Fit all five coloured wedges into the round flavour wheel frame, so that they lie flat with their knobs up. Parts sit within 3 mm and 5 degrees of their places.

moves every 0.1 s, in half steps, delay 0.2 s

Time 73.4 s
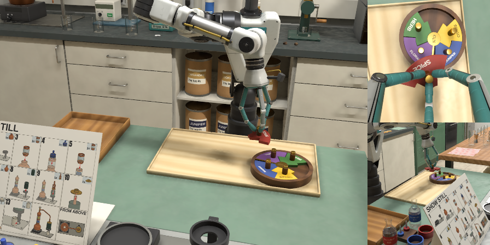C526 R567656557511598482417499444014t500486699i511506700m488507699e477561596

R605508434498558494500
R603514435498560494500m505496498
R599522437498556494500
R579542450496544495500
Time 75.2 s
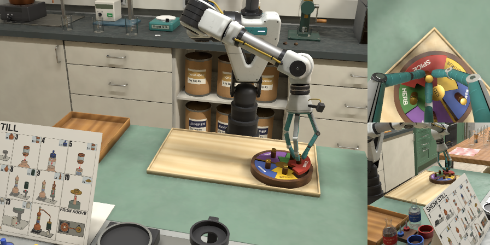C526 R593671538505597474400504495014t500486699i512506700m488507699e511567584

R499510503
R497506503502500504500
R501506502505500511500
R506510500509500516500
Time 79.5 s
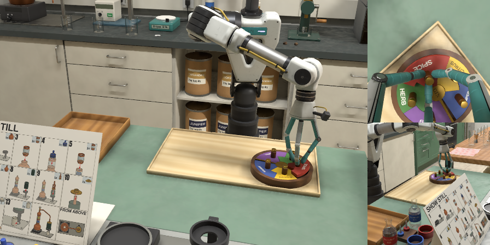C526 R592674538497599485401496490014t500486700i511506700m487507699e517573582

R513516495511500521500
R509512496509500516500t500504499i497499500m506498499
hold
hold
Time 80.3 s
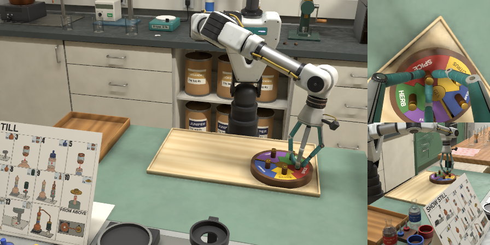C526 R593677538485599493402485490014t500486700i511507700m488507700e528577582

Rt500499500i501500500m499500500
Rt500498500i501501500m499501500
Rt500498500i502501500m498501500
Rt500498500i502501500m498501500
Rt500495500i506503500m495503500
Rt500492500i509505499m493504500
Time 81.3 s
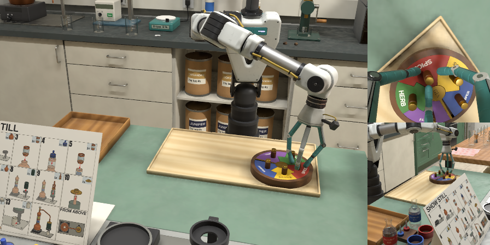C526 R593677538485599493402485490036t500476700i522513700m479512700e528577582

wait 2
R503486501t500495500i504502500m496502500
R503472501t500490500i509505500m491505500
R503448501t500488500i511506500m489506500
R500428504499498503500
R498418512496492510500
R496416521489482520500e520434522
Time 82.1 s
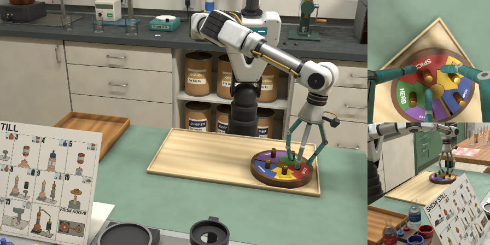C526 R593672538485599493402485490059t500464700i531518700m469518700e528574582

R494422533484472529500e531426528
R493426540479466533500e534416535
R490428543476464536500e536418539
R488430544472462536500
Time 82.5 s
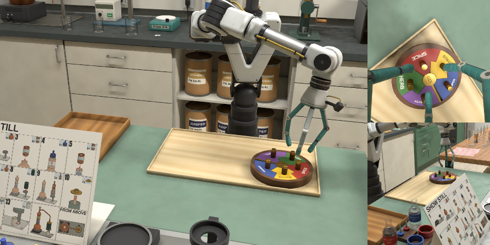C526 R592660540477596485405474481063t500462700i533519700m467519700e531563586

R486434545471462534500
R487438542470464532500
R489446535476470525500
R492460527482478519500
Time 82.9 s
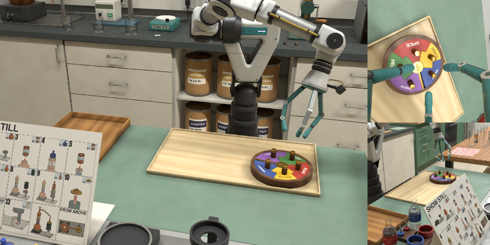C526 R589649545465587465417454468063t500462700i533519700m467519700e535549593

R496476517489486511500
R499488509494494507500
hold
hold
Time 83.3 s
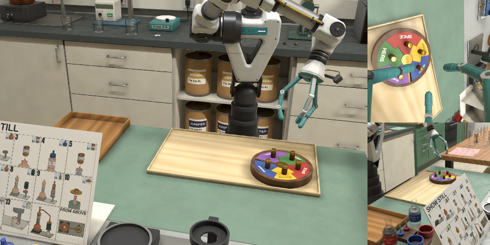C526 R587642548462579453426443464063t500462700i533519700m467519700e537544597

R501496502
hold
hold
hold
R497504497497494497500t500506500i495497500m506497500
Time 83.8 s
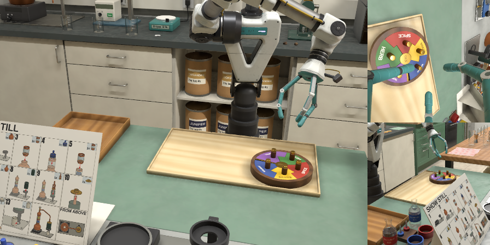C526 R587642549461578452427442464063t500462700i533519700m467519700e538543598

R492514492495486493500t500512500i490494500m511494500
R486528482492472486500t500512500i489494500
R478540474490460481500t500510498i488493497m512493497
R473548468490450476500t500502500i498499500m502499500
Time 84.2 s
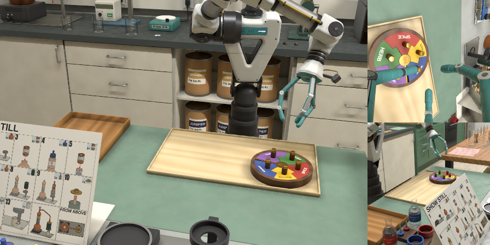C526 R587644546469578446428444459038t500475700i523513700m478513700e534543597

R471554467490446472500i500500501e375510486
R470556465494444470500i502501501m497502501e361524485
R469558463499442468500e347540486
R468558461504442468500
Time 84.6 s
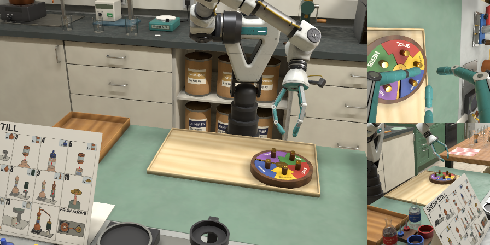C526 R584653540497578438435451442036t500476700i521512700m479512700e517544595

R470558459506442467500
R471560462509446470500
R477562466509454475500e377594496
R485568476506468482500e413596489
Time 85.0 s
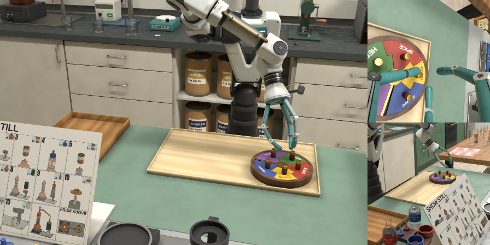C526 R581661534525578443446463425036t500476700i521512699m479512700e492553594

R492572486e450588484
R498564494
R502550499
R503530501
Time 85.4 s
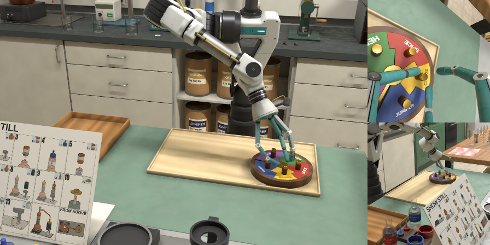C526 R580672531538577450455468417036t500476700i521512699m479512700e482566592

hold
hold
hold
hold
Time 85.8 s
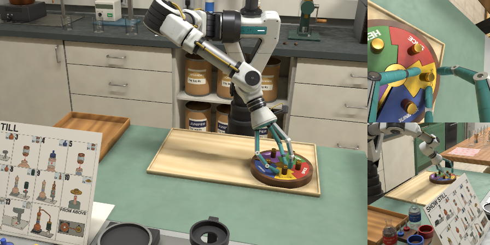C526 R580676531539577450455468417036t500476700i521512699m479512700e482570591

hold
Rt500504500i498499500m502498500
Rt500506500i496498500m504497500
Rt500506500m504497500
Rt500506500i496498500m505498500
Rt500506500i496498500m505498500
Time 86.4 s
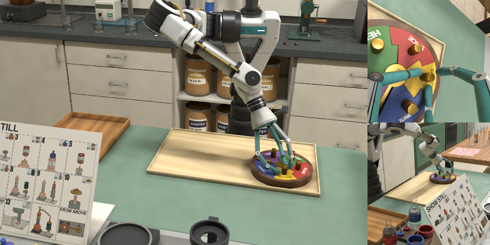C526 R580676531539577450455468417027t500481700i518510699m482510700e482570591

Rt500506500i496498500m505498500
Rt500500499i496498500m504497500
R501498502i500499500m504497500
Rt500506498i497498498m503498498
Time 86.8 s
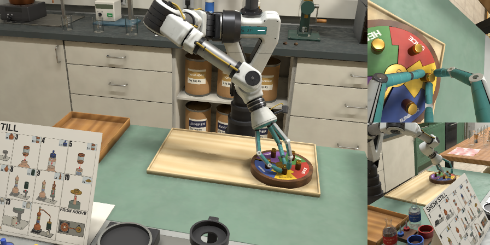C526 R580676531539577450455468417018t500484700i514508700m487507700e482570591

Rt500508498m503499498
Rt500508499i496498499
R501498502500502500500t500505499m504497499
R499498503500506500500i496497499
R499498503500508500500
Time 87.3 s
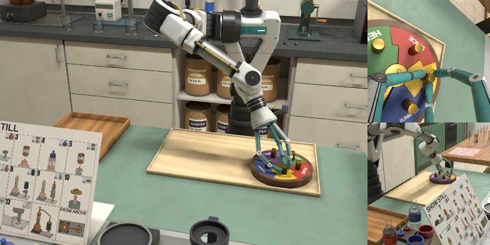C526 R580676531539577450455469417017t500486700i514508699m488508699e482570591

R499498503500510500500
hold
R499500503
hold
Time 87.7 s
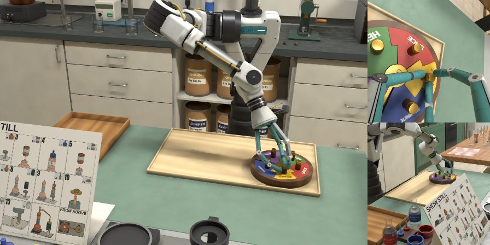C526 R580676531537577448451469418017t500486700i514508699m488508699e482570591

hold
hold
R499500503499504503500
R497502503499506503500
R497502503498508501500m502497499
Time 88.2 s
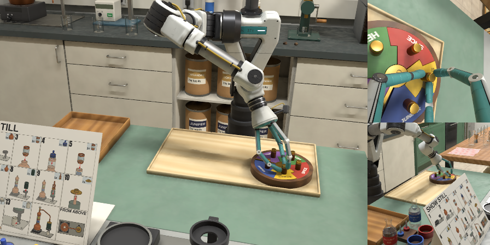C526 R580676532536577448450469419017t500486700i514508699m488508699e482570591

R497502503500510500500
hold
hold
hold
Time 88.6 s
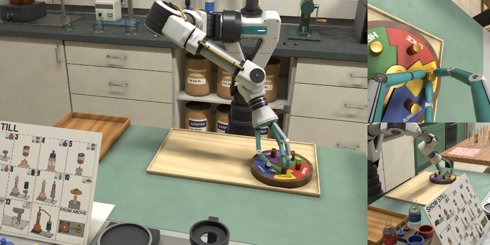C526 R579676532534577446446469422017t500486700i515508700m489507699e483571590

hold
R496502502500504500500
R494502502500508500500
hold
Ri493498498
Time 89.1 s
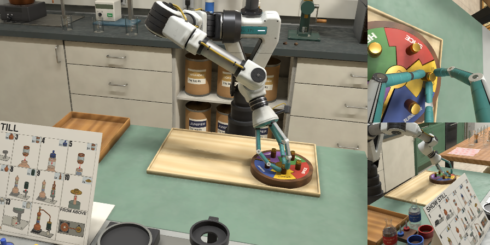C526 R579676532533577446445469422017t500486700i515508700m489507699e483571590

hold
R496502502499502503500
hold
hold
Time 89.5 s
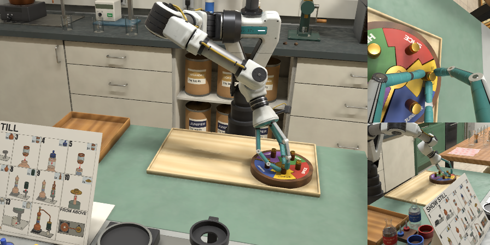C526 R579676532532577445443469424017t500486700i516508700m489506699e483572590

hold
R494502500m501499500
R492502501
hold
R492502501
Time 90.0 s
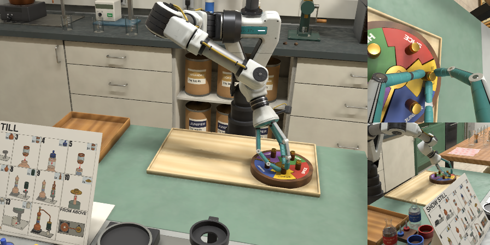C526 R579676532531577445443468424017t500485700i516508700m489506699e483572590

Rm502499499
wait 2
Rt500503500i496499499
Rt500501500i499500500m499500500
Rt500499500i501500500m498501501
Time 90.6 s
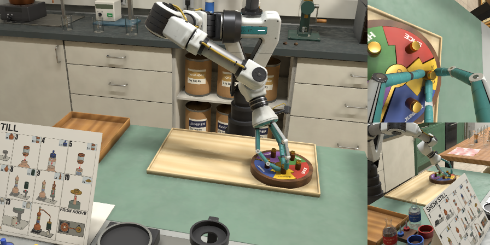C526 R578676532531577445443468424017t500485700i517509700m491505698e483572590

Rt500499499i501501499
Rt500499499i502501499m497502500
Rt500499500i502501500m497502500
Rt500493500i506503500m491505500
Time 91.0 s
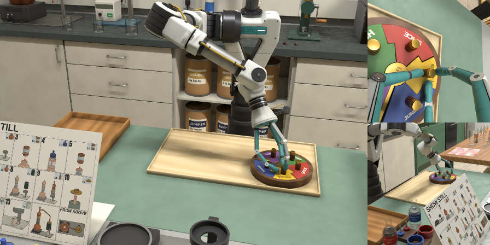C526 R577677532531577445443468424022t500481700i518510700m489506699e482572590

Rt500492500i504502500
Rt500495499i501501499m494504500
Rt500500499
R503492503
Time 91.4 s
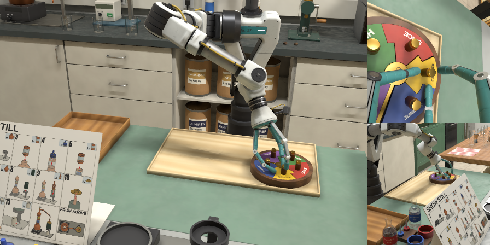C526 R577677532531577444443468424037t500474700i523512700m480511699e483572590

R507480501t500501500
R506462504500498500500
R502442506500496500500e487458516
R488436512500484500500
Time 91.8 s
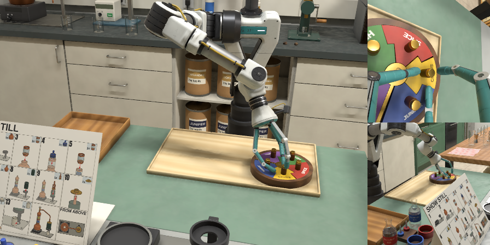C526 R578675532531577445443468424036t500475699i521512699m479512699e483570590

R467446525501468502500
R449466534501452502500e402490556
R439488541501444502500e380532559
R446514536500448500500e392560548
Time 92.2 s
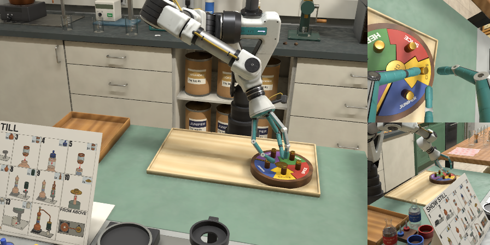C526 R574667535537578450454468417036t500475699i521512699m479512699e475564596

R461542525499462498500e427564528
R478556516499476498500e458566509
R492554508e476564499
R499544507e483560496
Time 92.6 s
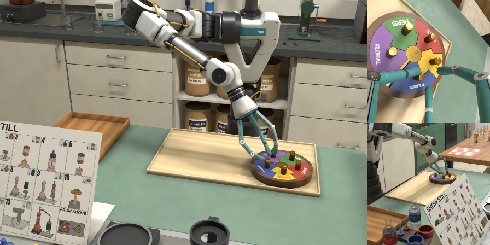C526 R567671540548578459475468409036t500475699i521512699m479512699e462572602

Re489538500
hold
hold
R503502503
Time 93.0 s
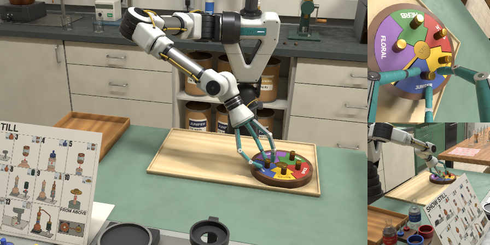C526 R567676540549578461477468408036t500475699i521512699m479512699e460578602

hold
hold
R506496504t500504500i496498500m503498500
R509494505
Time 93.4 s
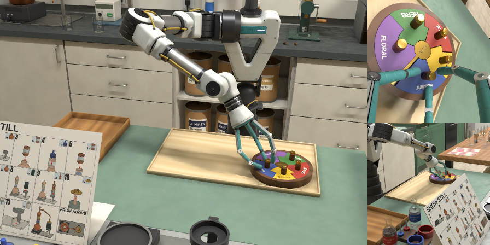C526 R567677540549578461476468408036t500475699i521512699m479512699e460579602

Rt500504500i496498500m503498500
Rt500504500i496498500m503498500
Rt500504500m503498500
R503498501t500504500i496498500m503498500
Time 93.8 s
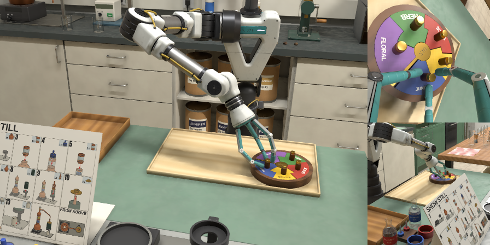C526 R568676541549578460477468408026t500481699i517510699m483510699e461578601

Rt500504500i496498500m503498500
Rt500504500i496498500m503498500
Rt500500501i501500500m503498500
Rt500501500i498499499m501499500
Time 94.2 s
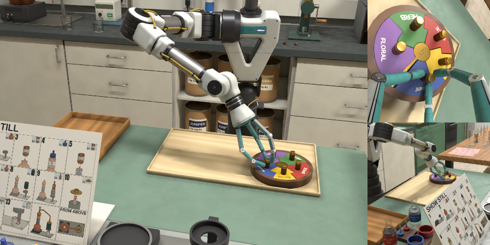C526 R568676540549578461477468408018t500485700i514508700m487508699e461578601

Rt500504499i495497498m503498499
R503498503t500505498i493496498m504498499
R504498505500504500500
R503498507500508500500i495497499
R503498507500508500500
R503498507500506500500m504497498
R502498506
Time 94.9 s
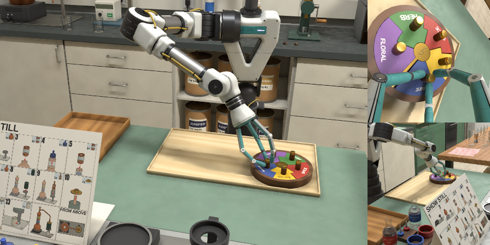C526 R568676541548578459474468409016t500487699i513508700m487508699e461578601

hold
hold
hold
Rt500501500i497499499m502498500
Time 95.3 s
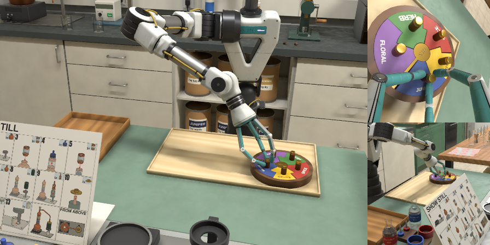C526 R568676541548578459473468409016t500487699i513508700m487508699e461578601

Rt500499500i500500501m500500501
Ri501500500m499500500
Rt500498500i501501500m499501500
Rt500498500i502501499m498501499
Rt500497500i502501499m497501499
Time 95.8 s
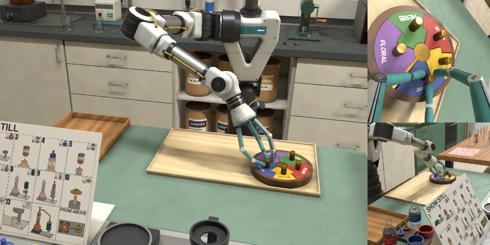C526 R568676541548578459473468409019t500485699i515509701m486509700e461578601

Rt500492500i506504499m493503500
Rm495502501
Rt500495500i504502500
Rm499500500
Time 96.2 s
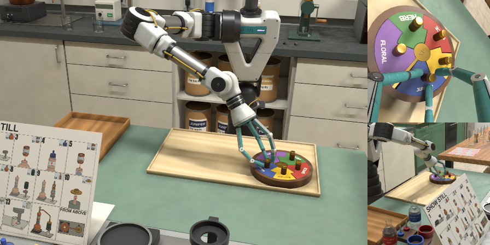C526 R568676541548578459473468409033t500478699i520512699m480512699e461578601

Rm499500500
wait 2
R503486501t500494500i505503500m495503500
R503470501t500488500i510506500m490506500
R503444503t500488500i510506500m489506500
R502422506500502500500
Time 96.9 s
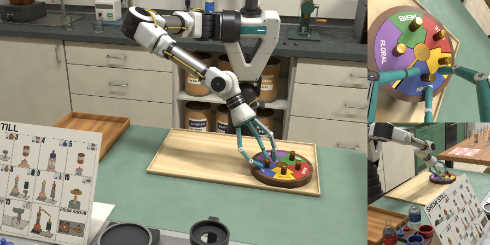C526 R568675541548578459473468409047t500470699i526515700m474515700e461577601

R500408515500514500500
R497404529501526502500e496428528
R494404542501538502500
R492404549501544502500
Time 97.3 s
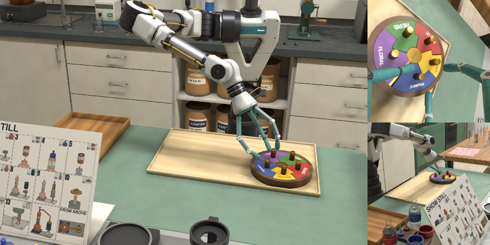C526 R567661543544578455466469412062t500463699i532519700m467519700e460570605

R491406551501548502500
R490412550501548502500
R494428542501540502500e525438518
R495446530501530502500
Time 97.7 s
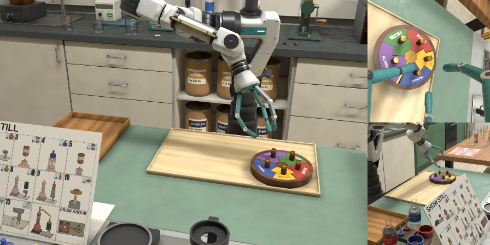C526 R565648549533578447447469421062t500463699i532519700m467519700e462558608

R497468519501518502500
hold
hold
R502496504500502500500
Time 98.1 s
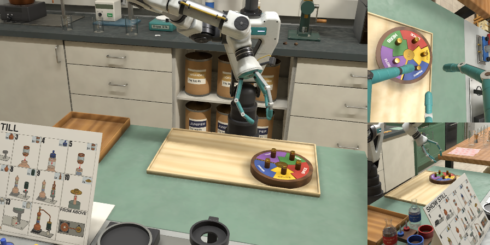C526 R564641553525579444438469428062t500463699i532519700m467519700e465551610

hold
hold
R503498501
hold
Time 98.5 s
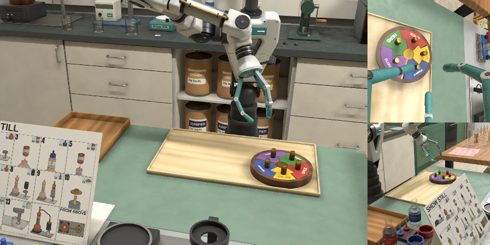C526 R564641553525579444437469429062t500463699i532519700m467519700e465551610

hold
hold
hold
hold
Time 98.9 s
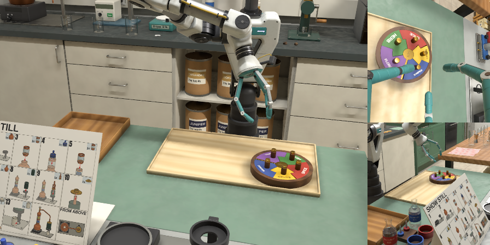C526 R564641553525579444437469429062t500463699i532519700m467519700e465551610

hold
hold
hold
hold
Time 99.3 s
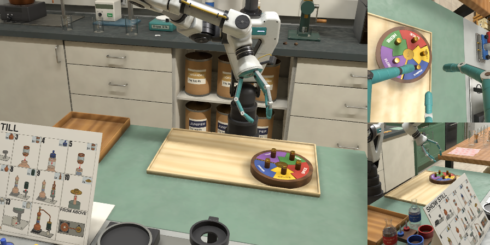C526 R564641553525579444437469429062t500463699i532519700m467519700e465551610

done
